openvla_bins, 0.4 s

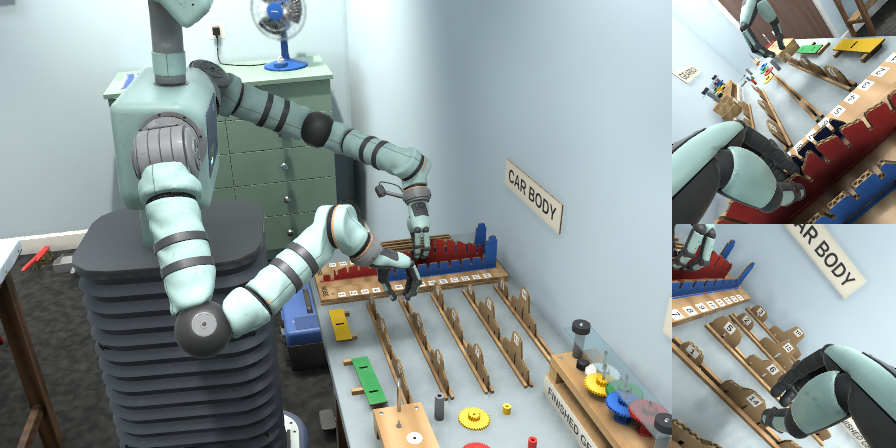R 122 133 1229, 17 88 44, 97 -22 7, 12, tips 13 27 105, 18 52 105, 4 52 105. L 187 66 1471, 3 93 36, -19 -34 92, 7, tips 12 -29 105, 18 -48 106, 3 -49 105. Base. Camera 751, -5 -90 -43

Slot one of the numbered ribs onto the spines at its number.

142 127 197 126 124 138 39 128 128 128 128 128 128 128 128 128 121 104 129 128 120 124 65 129 132 128 128 125 128 128 123 128 128 128 128
